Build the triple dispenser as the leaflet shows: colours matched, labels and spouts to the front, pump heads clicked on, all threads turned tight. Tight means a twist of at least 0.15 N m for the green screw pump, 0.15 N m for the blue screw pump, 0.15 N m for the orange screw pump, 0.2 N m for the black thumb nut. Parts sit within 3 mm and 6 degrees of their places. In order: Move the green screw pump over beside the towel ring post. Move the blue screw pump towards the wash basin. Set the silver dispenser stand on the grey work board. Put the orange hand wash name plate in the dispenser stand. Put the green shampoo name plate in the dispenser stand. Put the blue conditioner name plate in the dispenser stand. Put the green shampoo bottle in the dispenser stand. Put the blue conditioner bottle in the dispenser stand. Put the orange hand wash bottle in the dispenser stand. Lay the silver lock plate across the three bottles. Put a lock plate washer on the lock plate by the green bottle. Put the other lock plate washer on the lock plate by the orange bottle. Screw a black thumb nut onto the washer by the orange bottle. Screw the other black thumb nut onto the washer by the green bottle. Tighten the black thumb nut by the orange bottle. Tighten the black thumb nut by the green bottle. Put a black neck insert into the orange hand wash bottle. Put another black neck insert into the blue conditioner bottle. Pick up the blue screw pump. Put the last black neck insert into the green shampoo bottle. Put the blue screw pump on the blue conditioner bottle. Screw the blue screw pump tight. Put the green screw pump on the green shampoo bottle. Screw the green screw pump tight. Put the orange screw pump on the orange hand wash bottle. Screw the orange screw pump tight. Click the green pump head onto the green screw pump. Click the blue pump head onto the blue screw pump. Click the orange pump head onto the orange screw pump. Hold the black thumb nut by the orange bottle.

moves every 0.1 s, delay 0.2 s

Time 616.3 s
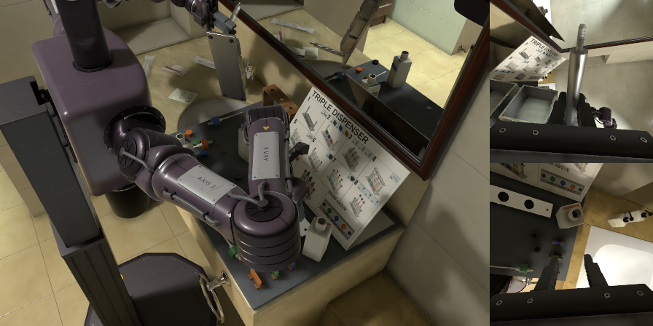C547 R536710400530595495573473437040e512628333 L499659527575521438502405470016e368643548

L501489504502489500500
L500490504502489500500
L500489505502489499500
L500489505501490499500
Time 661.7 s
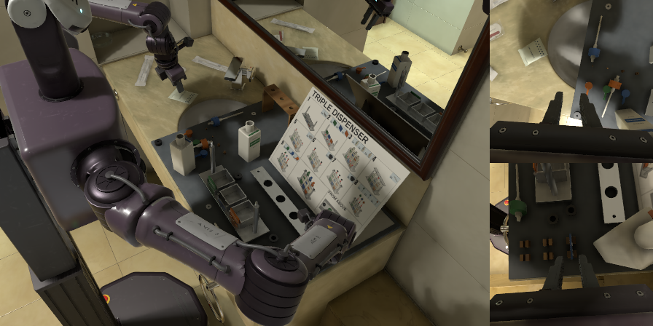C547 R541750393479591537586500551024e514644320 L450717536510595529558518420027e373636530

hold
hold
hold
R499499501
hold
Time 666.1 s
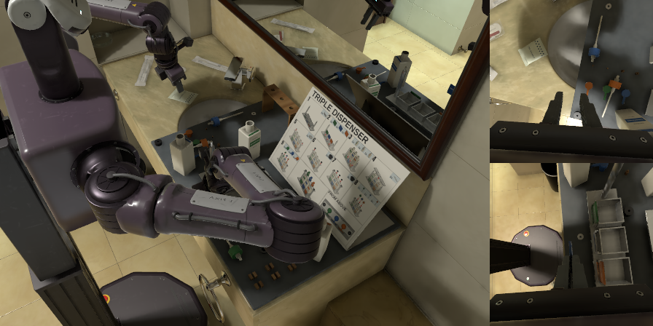C547 R478737435479591537587500550003e525645348 L450718537510595528558517420027e373637530

R531517518
R520519510
R508518503
R501513500
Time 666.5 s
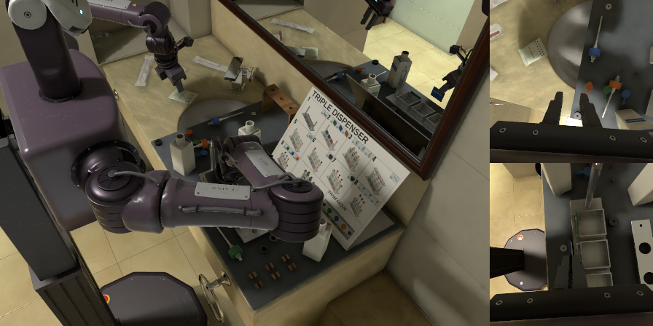C547 R489741446479591536587500550003e526647357 L450717537510595529558518420027e373636530

R499506499
hold
hold
hold
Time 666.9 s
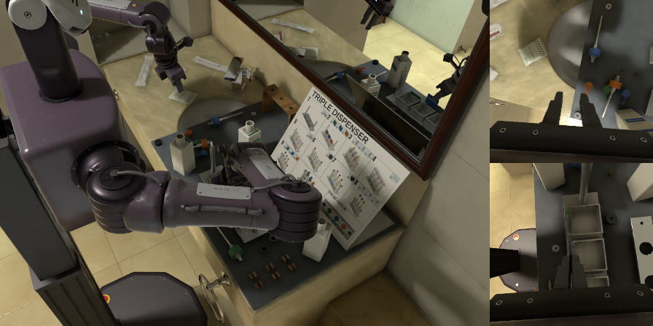C547 R490747448479591537587500550003e526650359 L450717537511595529558517420027e372637530

hold
R500499498
hold
R500499498
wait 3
R499502499
R499504500
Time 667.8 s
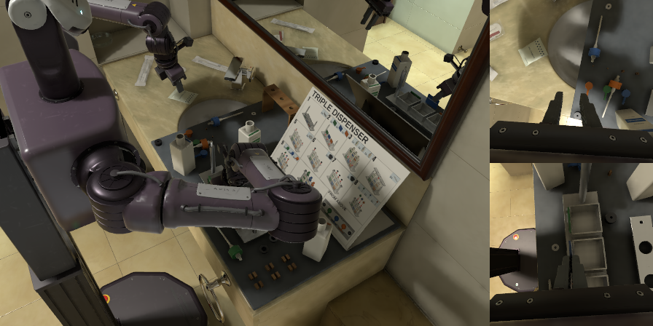C547 R491747447479591537587500550003e526650358 L450717537511595529558517420027e373637530

R499504499
R500502499
R501501499
R501500500
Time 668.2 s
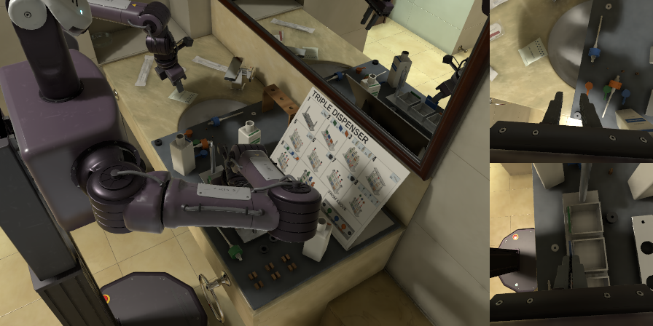C547 R491749448479591537587500550003e526651359 L450717537511595529558517420027e373637530

hold
R500500499
R500501499
R500502499
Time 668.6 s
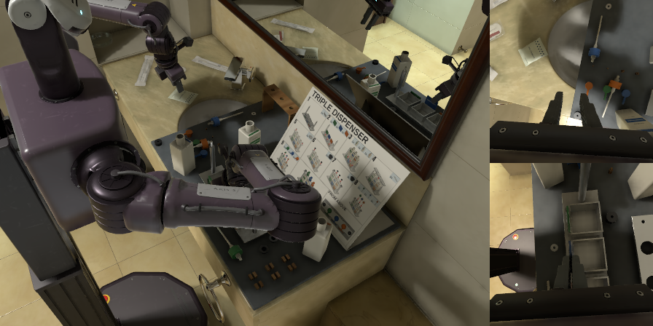C547 R491749448479591536587500550003e526651359 L450717537511595529558517420027e373637530

R500504499
R500505499
hold
hold
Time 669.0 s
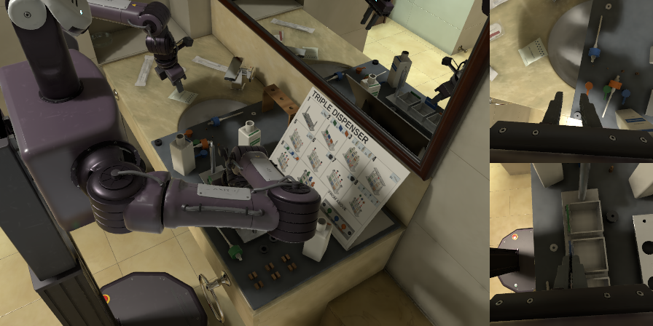C547 R491751448479591537587500550003e525652359 L450717537511595529558517420027e373637530

hold
R500505499
R499510498
R499511498
R499509499
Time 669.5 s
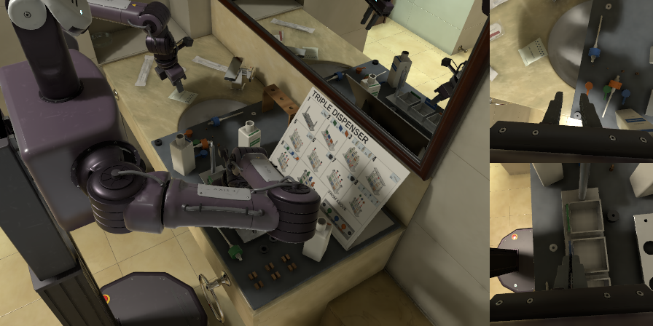C547 R491752448479591537587500550003e525653360 L450717537511595529558517420027e373637530

R500504499
R499501498500500500511
hold
hold
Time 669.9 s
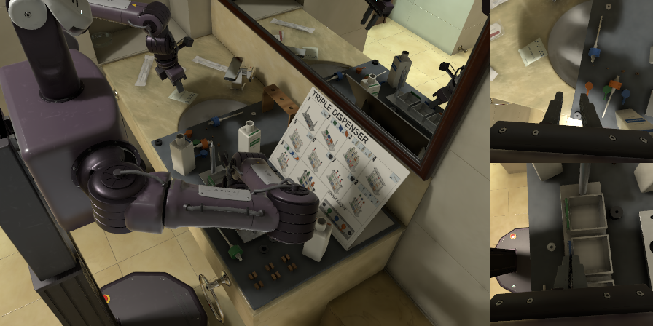C547 R491756448479591537587500550003e525655360 L450717537510595529558517420027e373637530

hold
hold
R500499499
R500499499
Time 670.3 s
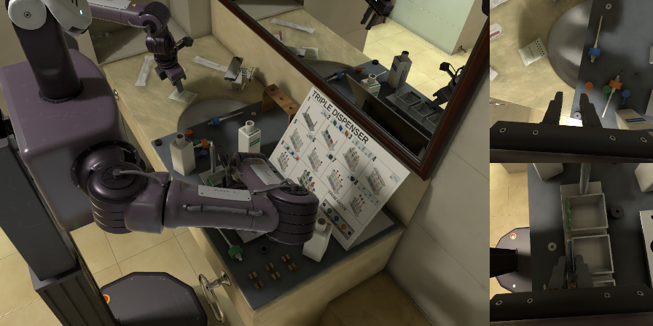C547 R491756448479591537587500550014e525655360 L450717537511595529558517420027e373637530

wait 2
R501489498 L508501494499500500540
R503477495499500499500e502483495 L519502489497499501540
R512468486497500496500e502473490 L533504482495498502540
R521462475494501493500 L544506476494498502540
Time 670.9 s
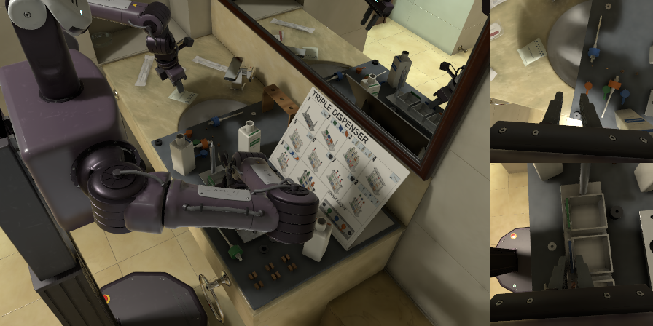C547 R491754448479591537587500550014e525654360 L452718536511595528558517420027e374636531

R527459470493501491500 L549507473494498502540
R529458467492501491500 L549507472493498502540
R528458467492501491500 L548507473493498501535
R528458467492501490500 L548507474493498501500
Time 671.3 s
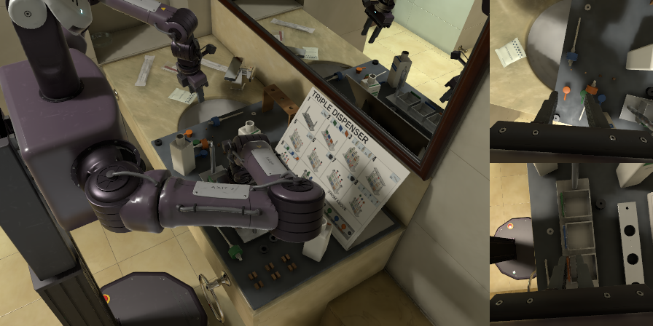C547 R499738439488595530587495549014e525641352 L470721527506598520560512421049e399627532

R532464464491501489500 L548507474493498502500e555503482
R536472460490501489500 L548507474493499502500e552503478
R539484456488501488500 L545506476494499501500
R541494454488501487500e494492488 L539505479495498501500
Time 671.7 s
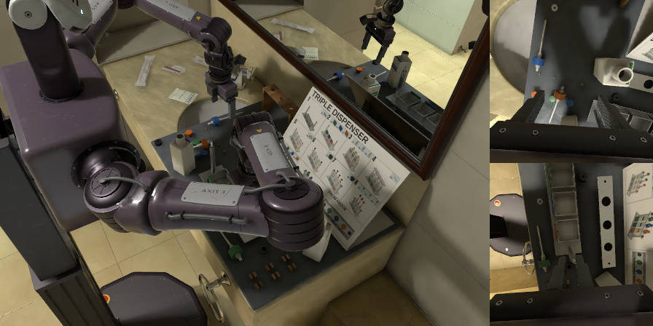C547 R513721424503598519587488548014e522629342 L491725515502600509562506422084e423627526

R538499457489501487500e495495489 L528504485496498501500
R533499462490501488500e496497491 L516502491497499500500
R523499473493501491500 L505500496
R513498484496501494500
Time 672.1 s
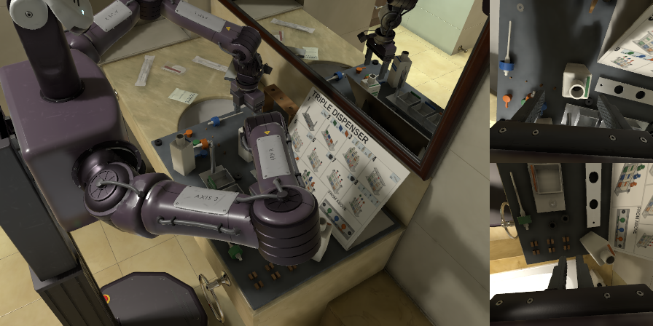C547 R531717405521598503585480550014e518625334 L509727506499600501564501423084e441630517

R505499492 L498499501
R501500498499500499500
R499500500499500500500
hold
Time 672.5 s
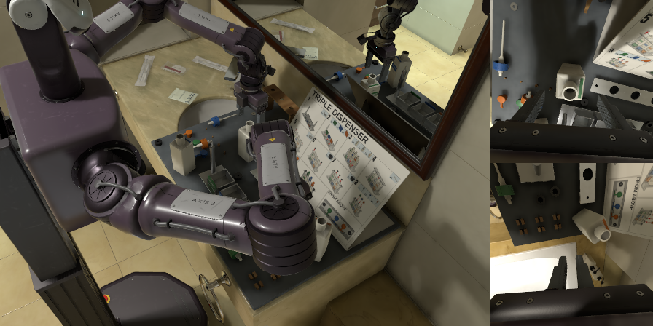C547 R538717396530595496583476550014e517625331 L511727505500600500564500423084e442630516

hold
hold
R498499501
R498499501 L498499500
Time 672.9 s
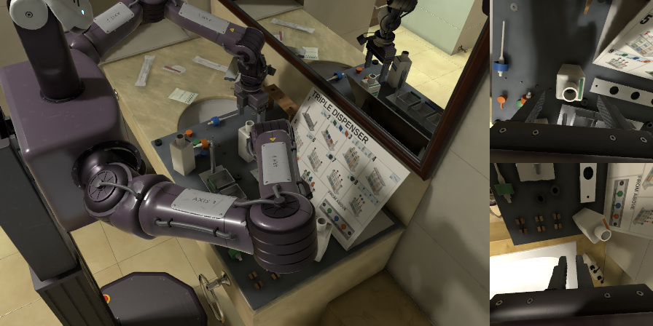C547 R538717396530595495583476550014e517625331 L511728505500600500564500423084e442630516

R498499501
hold
L498500500
hold
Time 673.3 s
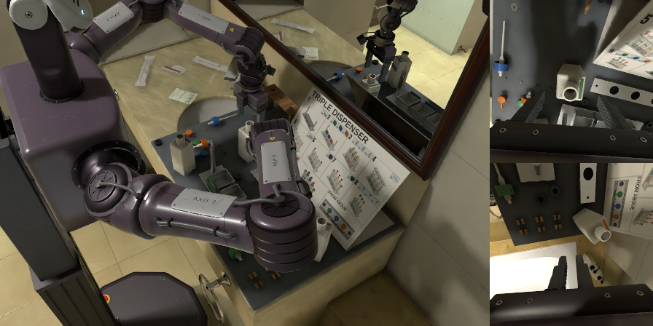C547 R538717397530595495583476550014e517625332 L511727505500600500564500423084e442630516

L498505500
L498513501
L498521501500501500500
L498526501
L499525501
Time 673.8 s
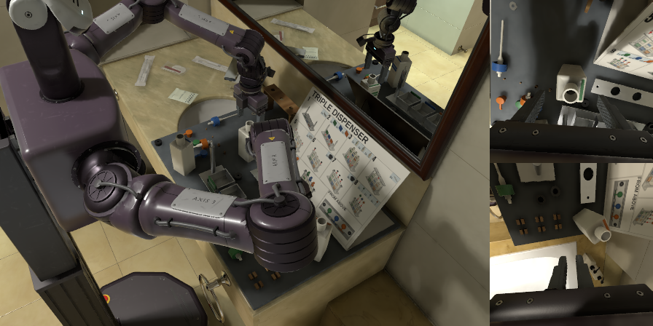C547 R538717397530595495583476550014e517625332 L511730505500600500564500423084e442632516

L499519501
L499512500
L498505499
hold
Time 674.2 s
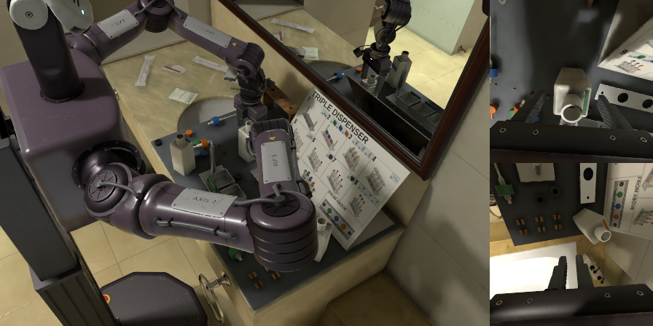C547 R538717397530595495583476550014e517625332 L511741506500600500563500423084e444638515

hold
hold
L499499500500500499460
L499499500500500499460
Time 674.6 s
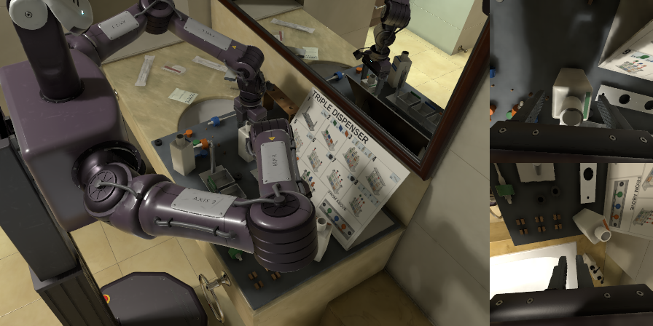C547 R538717397530595495583476550014e517625332 L511742505500600500563500423084e444639515

L498499500500500500460
hold
L499499500500500500460
L499499500500500500460
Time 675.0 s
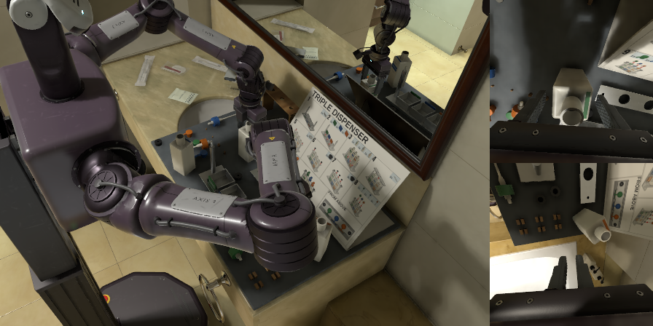C547 R538717397530595495583476550014e517625332 L511742505500600500563500423073e444639515

L498500500500500500460
L498500500500500500490
L498494499500501500490
L496484497500504500490
L492474489500515500500
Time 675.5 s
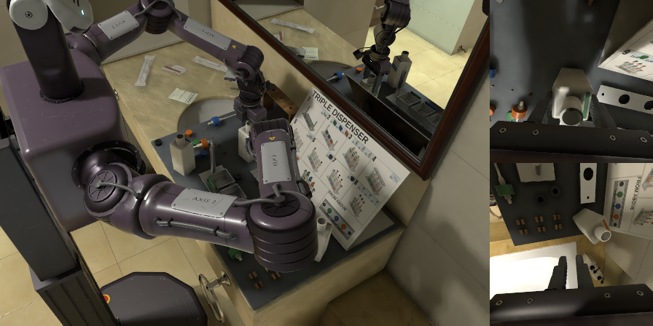C547 R538717397530595495583476550014e517625332 L511742505500600500563500423055e444639515

L484469476500532500500
L479468467500544500500
L477470465500548500500e492471498
L476476465500549500500e494473495
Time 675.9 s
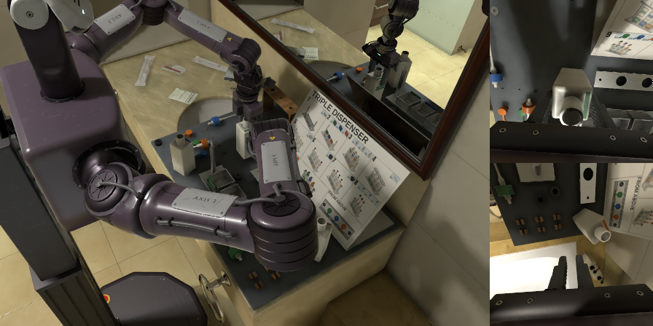C547 R538717397530595495583476550014e517625332 L507733500500600500541500409055e441631517

L477484465500549500500e497479494
L477491465500549501500e500484493
L477495465500549501500e503486491
L480502469500543500500e505490491
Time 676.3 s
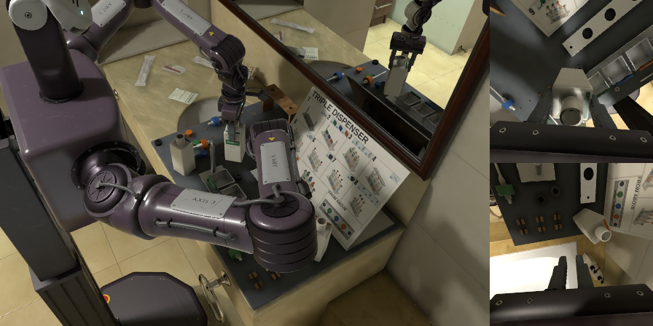C547 R538717397530595495583476550014e517625332 L496722483501600500459501409055e437618515

L484509477499533500500
L489514486499520500500
L495517494500508500500
L499513499500502500500
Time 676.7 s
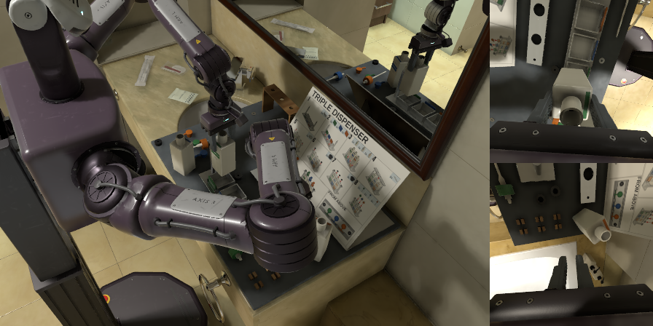C547 R538717397530595495583476550014e517625332 L489723471500600500417500444055e439615512

L499506501
hold
L498499500
hold
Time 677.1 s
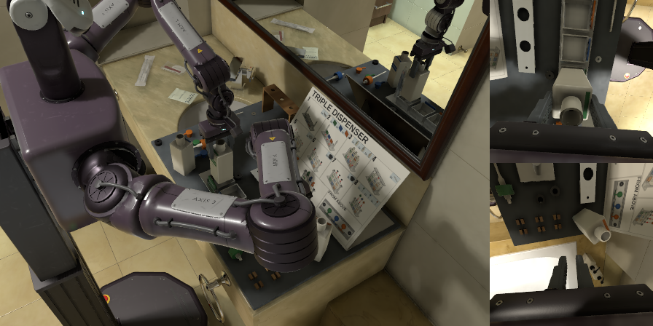C547 R538717397530595495583476550014e517625332 L488729470500600500413500451055e441618512

L499502500
L498509500
L498515500500499500500
L499518500
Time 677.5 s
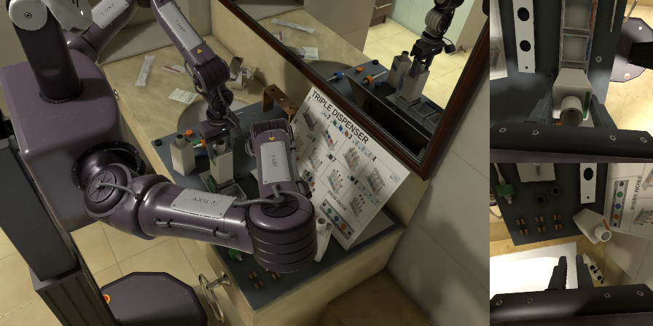C547 R538717397530595495583476550014e517625332 L488729470500600500413500450055e441618512

L499517500
L498514500
L498509500
hold
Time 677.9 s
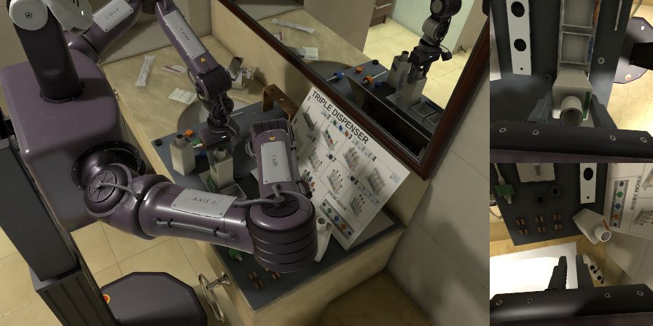C547 R538717397530595495583476550014e517625332 L488738470500600500414500450055e444624511

hold
hold
L499500500
L500501500500500500513
hold
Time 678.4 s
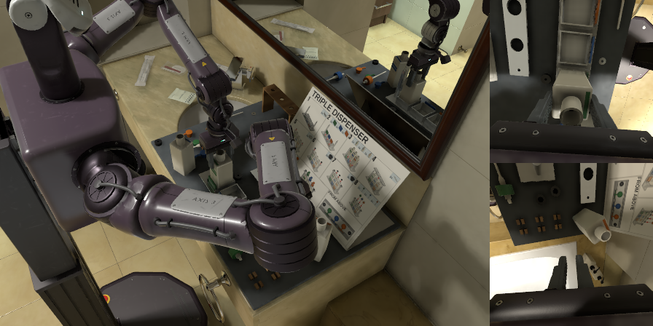C547 R538717397530595495583476550014e517625332 L488739470500600500414500450055e445624511

hold
hold
hold
hold
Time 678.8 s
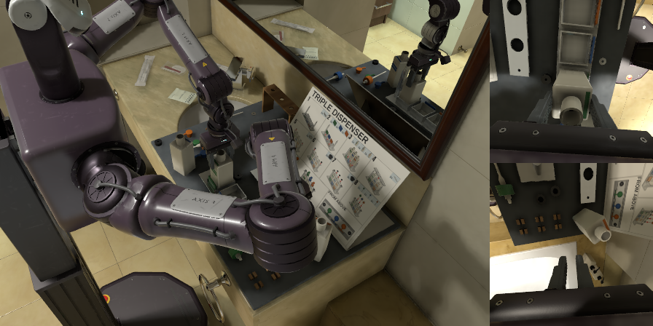C547 R538717397530595495583476550014e517625332 L488739470500600500414500450056e445625511

hold
L498499500
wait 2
L499491501
L497481501
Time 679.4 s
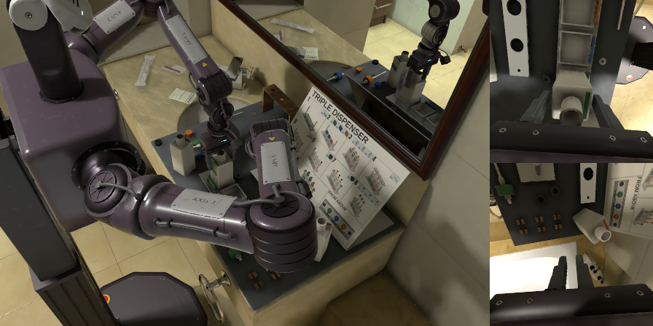C547 R538717397530595495583476550014e517625332 L488740470500600500414500450068e445625511

L490473505500498500500
L482469510500494500516
L471472517500490500500
L460480524500488500500e458487521
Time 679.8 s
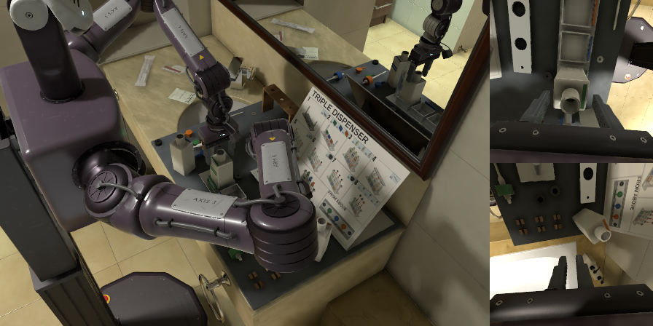C547 R538717397530595495583476550014e517625332 L487732471500600500414500449068e441620513

L456491527500486500500e454501525
L456499526500486500500e452517527
L460505524500487501500e454525525
L466507520500489501500e461523517
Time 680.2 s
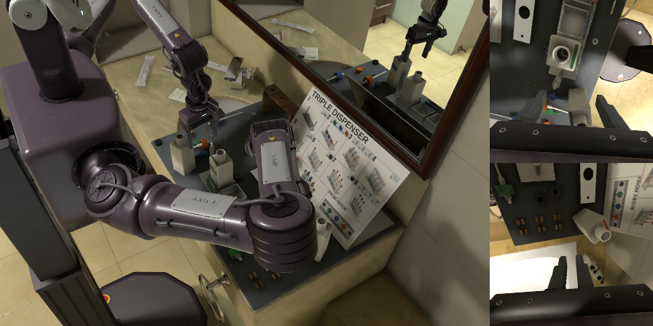C547 R538717397530595495583476550014e517625332 L471723480501600500425501434084e422616523

L476506514500493500500
L486503508501496500500
L493501503
hold
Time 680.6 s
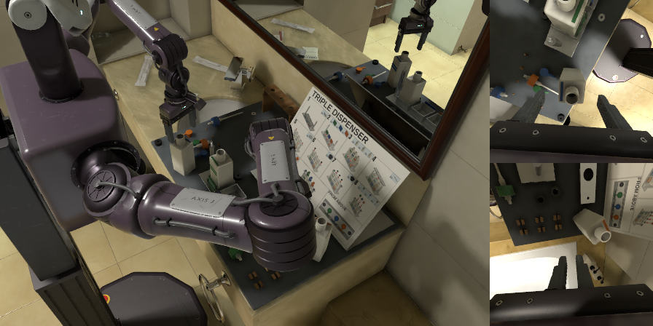C547 R537717397530595495583476551014e517625332 L457726489501600499436500423084e404625531

hold
hold
hold
hold
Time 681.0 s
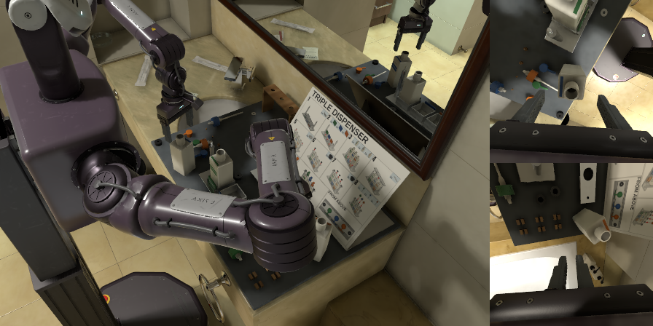C547 R538717397530595495583476550014e517625332 L455726490500600500438500422084e402626531

hold
L500500499
hold
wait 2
L498510500e503510502
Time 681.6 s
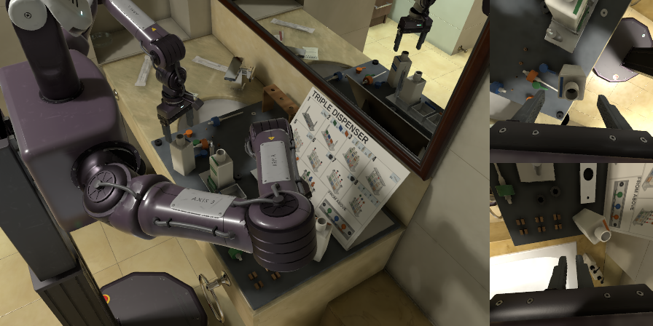C547 R538717397530595495583476550014e517625332 L455727490500600500438500422084e403626531

L498521500499500500500e504519504
L499526500e505521504
L499527501e505522503
L499523500e505519502
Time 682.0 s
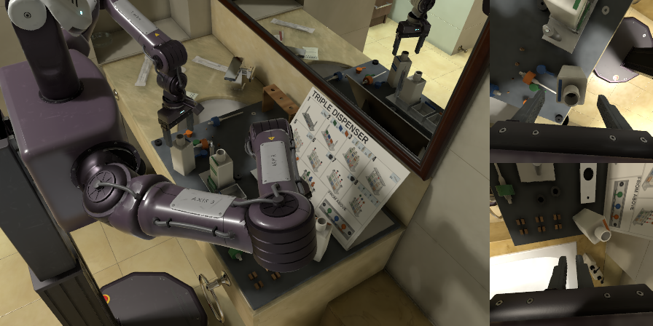C547 R538717397530595495583476550014e517625332 L455733490500600499438499422084e403630532

L499517499
L499509499
hold
hold
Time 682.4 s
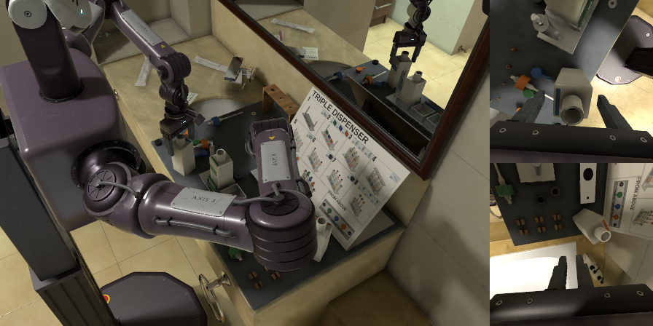C547 R538717397530595495583476550014e517625332 L455742490500600499438499422084e406638533

hold
L499499500500500500460
L499500500500500500460
L499500499500500500460
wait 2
L499499500500500500460
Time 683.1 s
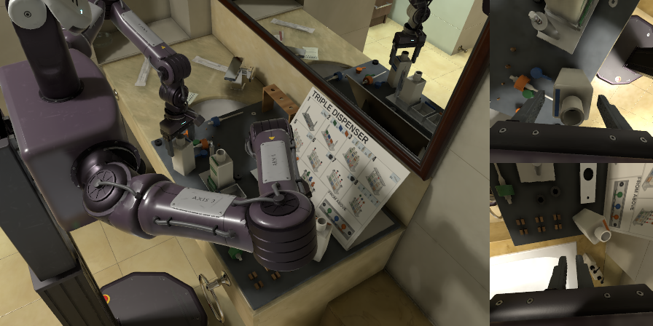C547 R538717397530595495583476550014e517625332 L455742490500600499438499422084e406638533

L499499500500500500460
L499499500500500500490
L500495498500498500490
L500487497500495500490
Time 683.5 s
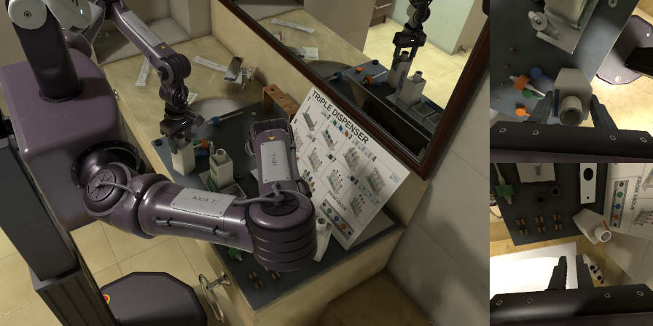C547 R538717397530595495583476550014e517625332 L455742490500600499438499422055e406638533

L502482490500485500500
L505483479501470500500
L507486472501459500500e529496493
L508489469500455500500e532497491
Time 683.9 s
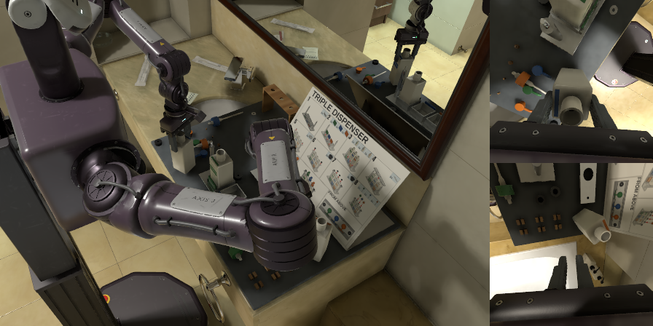C547 R538717397530595495583476550014e517625332 L456738488500600499447499415055e406636533

L509490469500453500500e531499491
L508490469499453500500e531501488
L508489469499453500500e531496486
L508489469500453500500e534489482
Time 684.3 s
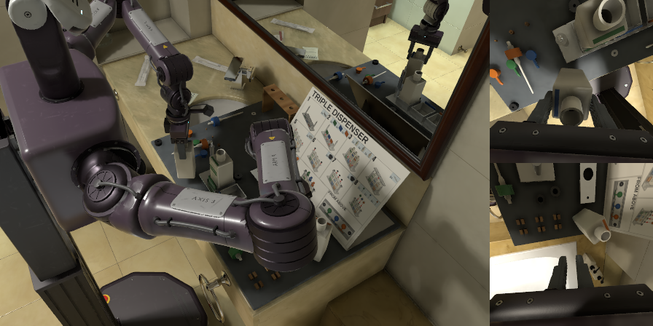C547 R538717397530595495583476550014e517625332 L460733475500600500511500401055e419635529

L508490469500453500500e533487480
L509490469500453500500e531486478
L508490470499453500500e527487477
L509490471500452500500e525487477
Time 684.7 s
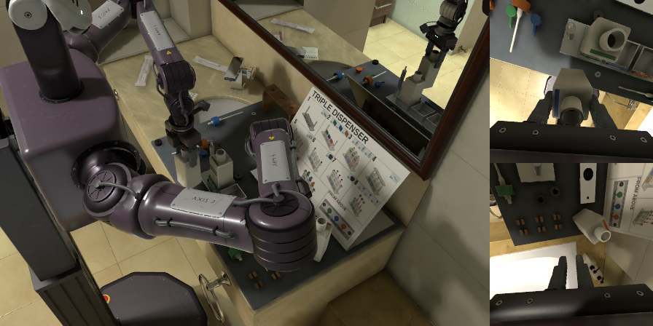C547 R538717397530595495583476550014e517625332 L464728461500600500574500432055e433631522

L512490472500452500500e524492477
L516489474499453500500e520490477
L525490484499458500500e515491480
L536493497500466500500e510498489
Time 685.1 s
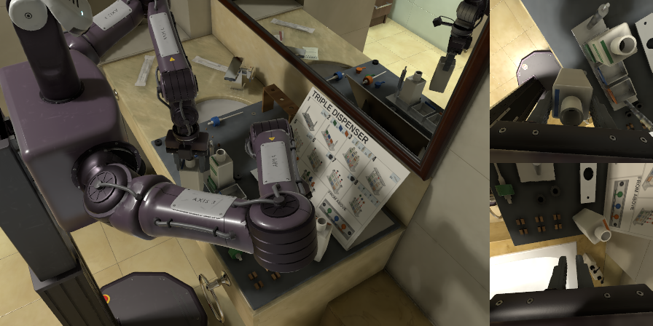C547 R538717397530595495583476550014e517625332 L469724448500600500600500498055e445626511

L543495511500478500500e506502494
L545498522500491499500e503501497
L539503524500498499500e503502497
L527510517
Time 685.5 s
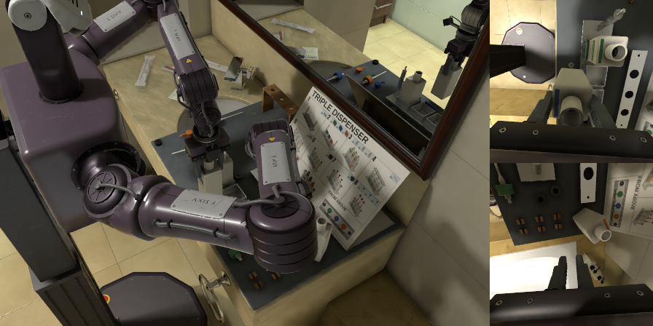C547 R538717397530595495583476550014e517625332 L484721446499600500588501548055e450624505

L514515510
L505516503
L500512501
hold
